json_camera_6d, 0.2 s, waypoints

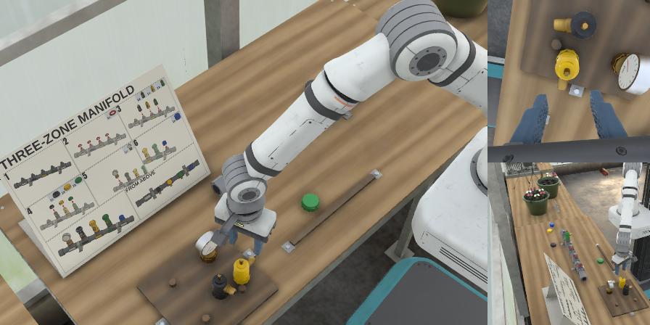R 4 164 1279, 1 61 79, -90 -34 28, 46. Base. Camera 1228, 0 -61 -79
{"arm": {"position": [0.004, 0.164, 1.279], "rotation": [-0.441, 0.713, -0.545, -0.897, -0.341, 0.280], "gripper": 0.046}, "base": [0.000, 0.000, 0.000]}

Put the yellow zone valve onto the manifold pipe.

{"arm": {"position": [-0.005, 0.180, 1.270], "rotation": [-0.369, 0.738, -0.564, -0.929, -0.284, 0.236], "gripper": 0.046}, "base": [0.000, 0.000, 0.000]}
